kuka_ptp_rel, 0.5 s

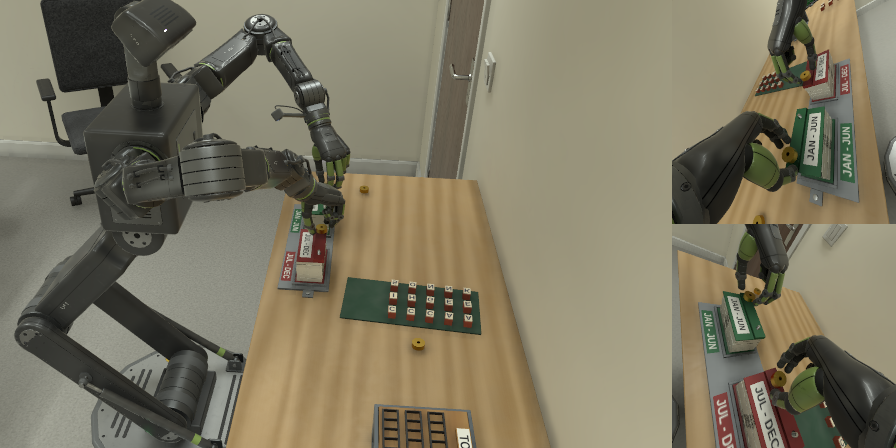R joints 128 38 -129 129 67 -33 60, 401 -56 98, 4 5 -100, 70 71 7, 33, tips 15 22 124, 23 70 125, 6 70 125, -10 40 66, -21 39 59. L joints 125 59 -126 127 93 -35 11, 401 137 98, 4 -6 -100, -57 82 -7, 34, tips 15 -22 124, 24 -71 126, 6 -71 125, -10 -40 66, -21 -39 59. Torso joints 358. Base. Camera 469 -1238 880, -2 84 -55, 100 5 3

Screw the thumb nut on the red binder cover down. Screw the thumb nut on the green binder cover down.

R: PTP_REL {A1 -6.40, A2 4.09, A3 5.22, A4 -8.14, A5 37.06, A6 2.73, A7 -57.63}
R: GRIP(33.0)
L: PTP_REL {A1 -9.05, A2 -0.41, A3 12.56, A4 7.49, A5 -25.70, A6 -17.50, A7 41.86}
